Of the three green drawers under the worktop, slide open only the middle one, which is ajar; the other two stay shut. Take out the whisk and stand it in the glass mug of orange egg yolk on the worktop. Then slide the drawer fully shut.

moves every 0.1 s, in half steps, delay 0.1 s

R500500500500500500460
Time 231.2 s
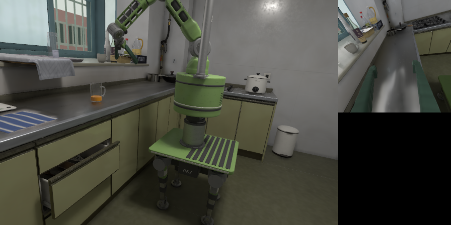C516 R417514645506554584598515484140e483403584

R501506492498498500460
R501514480494492501460
R502524460485486504500
R505538438477482505500
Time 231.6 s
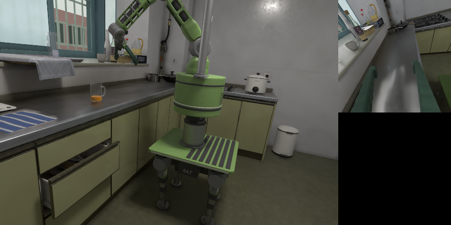C516 R417517640500558581598515489136e485401583

R504546426473478506460
R503550420471478506460
R505552418469480506460
R505554418467480505460
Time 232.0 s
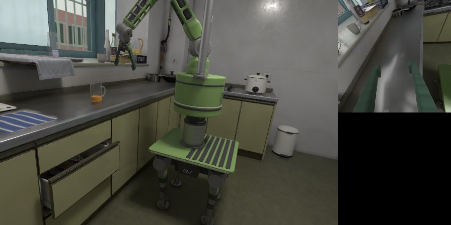C516 R418528623484573567598519502102e494395581

R504552416465482505460
R504552414465484505460
R506556412465484505465
R507558410465486505500
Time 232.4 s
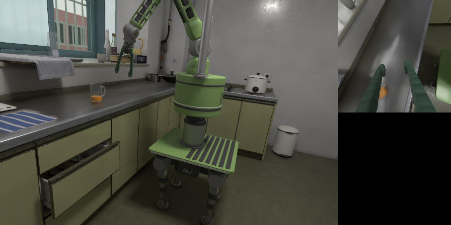C516 R419540603474586544596525510066e499392580

R507556410463488505500
R507556408463488503500
R505556408463490503500
R505558408462492501500
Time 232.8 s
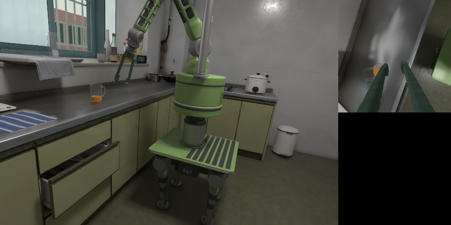C516 R421552583468593518595531510049e497393580

R507558410462492501500
R507558410464492501500
R509560408464494501500
R509560408462496501500
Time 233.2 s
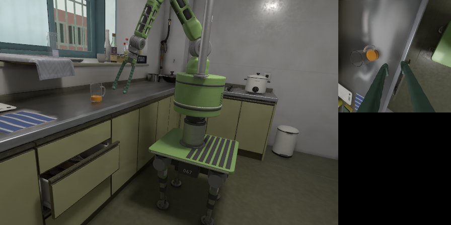C516 R422564562468594491594533507049e489399578

R509560410462496499500
R509560408464496499500
R509558406464498499500
R507556408464498499500
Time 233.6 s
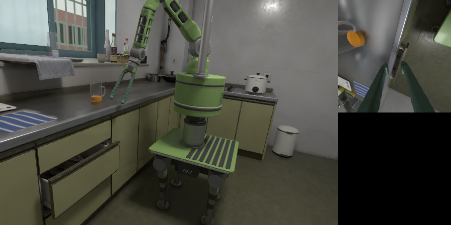C516 R425577541469589466594533499049e476411575

R504558412464498499500
R504560414464500499500
R500560415466502497500
R495562421470506498500
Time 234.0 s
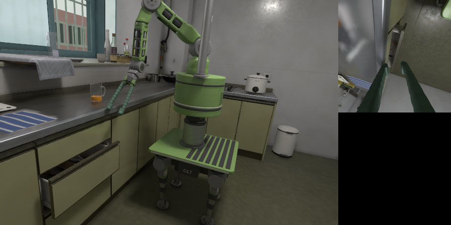C516 R426590522470578445595530491049e463430571

R490568428474508496500
R485572433476510497500
R478574440478514495500
R473578446482516496500
